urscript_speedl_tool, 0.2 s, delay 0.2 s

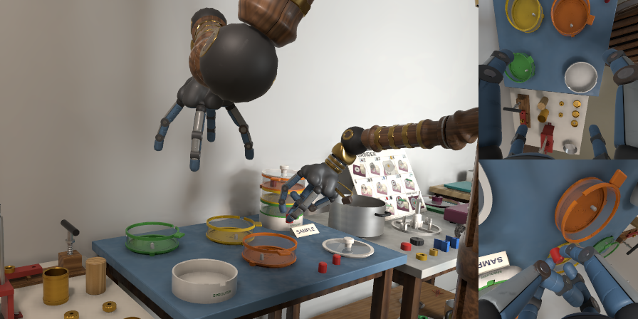R 175 372 1362, -58 81 6, -81 -58 8, 0, tips 0 34 122, 18 -1 182, 0 27 179, -18 -3 182. L -77 157 1125, -1 98 18, 100 3 -9, 195, tips 0 110 179, 110 0 179, 0 -110 179, -110 0 179. Base. Camera 480, 1 16 99, 100 -5 0

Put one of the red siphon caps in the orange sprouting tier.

speedl(in_tool([0.119, 0.108, 0.078, 0.02, 0.70, -1.00]), a=5) # right
rq_move(255) # right
set_thumb([0.000, 0.000, 0.000]) # right
set_index([0.000, 0.000, 0.000]) # right
set_middle([0.000, 0.000, 0.000]) # right
set_ring([0.000, 0.000, 0.000]) # right
speedl(in_tool([0.000, 0.000, 0.000, 0.00, 0.00, 0.00]), a=5) # left
rq_move(0) # left
set_thumb([0.000, 0.000, 0.000]) # left
set_index([0.000, 0.000, 0.000]) # left
set_middle([0.000, 0.000, 0.000]) # left
set_ring([0.000, 0.000, 0.000]) # left
set_base([0.000, 0.000, 0.00])
